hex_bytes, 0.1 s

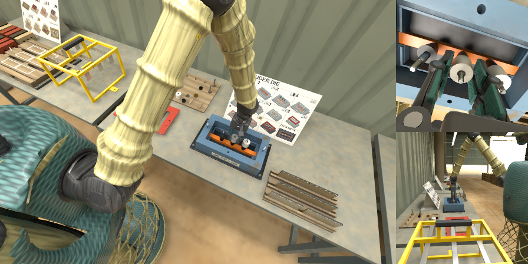R 228 762 509, 0 100 0, 90 0 -44, 36. Base. Camera 863, 4 82 57, 100 -5 0

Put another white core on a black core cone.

80080080080080080096D800800800
